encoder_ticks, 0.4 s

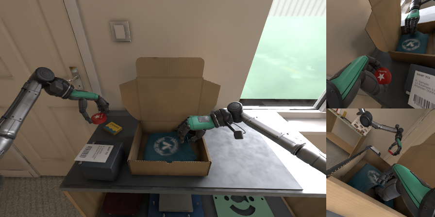R joints 70 33 -66 65 127 -66 -80, 566 -55 873, -2 42 -91, -3 91 42, 13, tips 14 30 124, 20 58 125, 4 58 125, -13 56 121, -28 88 110. L joints 59 38 -15 68 74 -91 -33, 602 307 955, -12 -19 -98, -74 68 -4, 50, tips 15 -15 124, 21 -80 125, 4 -79 125, -13 -72 122, -27 -74 109. Torso joints 231. Base. Camera 155 6 1301, 83 6 -55, 6 -100 -1
2847,2426,1292,2786,3490,1297,1136,13,14,30,124,20,58,125,4,58,125,-13,56,121,-28,88,110,2721,2476,1876,2823,2887,1010,1677,50,15,-15,124,21,-80,125,4,-79,125,-13,-72,122,-27,-74,109,231,0,0,2048

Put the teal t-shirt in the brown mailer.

2850,2432,1294,2793,3490,1294,1142,0,13,40,121,20,51,123,4,55,124,-13,54,120,-27,88,110,2721,2476,1876,2824,2887,1010,1677,35,17,-51,114,20,-57,120,4,-66,121,-13,-71,122,-27,-74,109,231,0,0,2048
